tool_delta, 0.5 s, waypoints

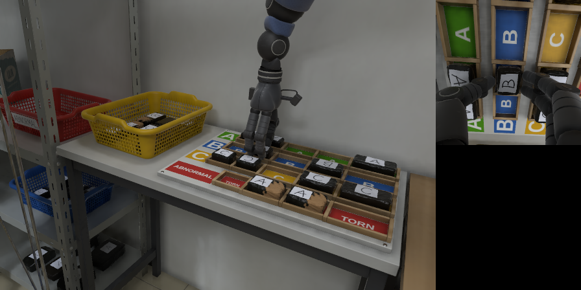R 138 358 847, 0 100 0, -49 0 -87, 49, tips 0 -36 176, 15 35 178, -15 35 178. Base. Camera 398, 2 39 92, 100 -5 0

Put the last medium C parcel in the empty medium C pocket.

R470503453500500515501t500500500i500499500m500499500 B500500500
